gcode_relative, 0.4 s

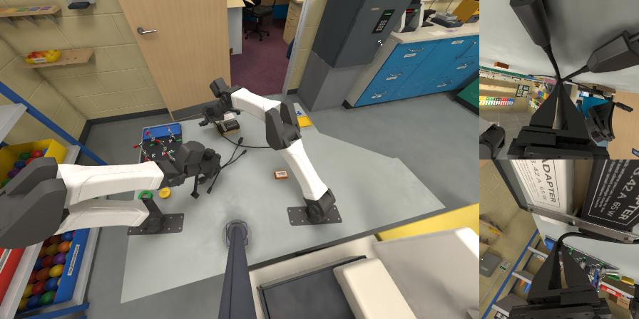R 540 106 64, 16 68 -71, -77 -37 -52, 7. L 261 65 43, 54 -61 -58, 73 68 -4, 4. Camera -89 -4 633, 56 -3 -83, -6 -100 0

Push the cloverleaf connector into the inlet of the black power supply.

T1 G91 G1 X30.7 Y-57.3 Z3.5 A-0.1 B-0.9 C3.5 S0.0
T2 G91 G1 X0.0 Y0.0 Z0.0 A0.0 B0.0 C0.0 S0.0
